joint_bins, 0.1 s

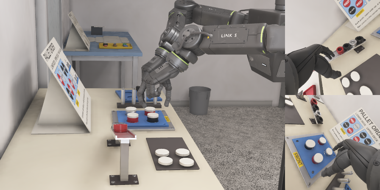R joints 102 40 -113 119 55 -53 68, 499 -72 114, 1 0 -100, 90 43 0, 50, tips 13 -4 105, 13 81 105, 5 37 62, -8 34 56, -18 32 50. L joints 112 68 -115 111 68 -57 51, 543 307 165, 0 0 -100, -100 0 0, 49, tips 12 -8 105, 20 -70 105, 5 -70 105, -8 -34 55, -18 -33 50. Torso joints 724. Camera 706 1355 476, -12 -96 -26, -99 11 3

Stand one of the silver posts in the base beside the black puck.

132 143 124 135 130 132 119 106 128 128 128 128 127 128 128 128 128 128 128 128 128 128 128 128 128 128 128 128 128 128 157 128 128 128 128 128 128 128 128 128 128 128 128 128 128 128 127
